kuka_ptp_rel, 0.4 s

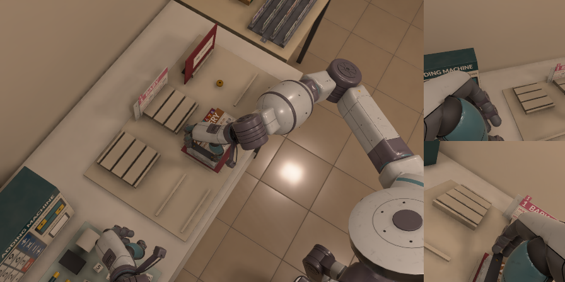R joints 115 34 -69 119 54 -93 69, 704 11 85, 0 4 -100, 99 15 0, 82, tips 22 9 154, 30 108 155, 5 114 155. L joints 121 84 -54 115 98 -78 53, 633 386 269, -1 -46 -89, -99 -14 9, 16, tips 21 -40 153, 29 -76 154, 6 -76 154. Torso joints 282. Base. Camera 413 494 1386, 20 -37 -91, -76 -64 9

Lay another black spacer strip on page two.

R: PTP_REL {A1 -0.92, A2 0.23, A3 -0.39, A4 0.27, A5 -0.99, A6 0.52, A7 0.12}
R: GRIP(67.0)
L: GRIP(15.9)
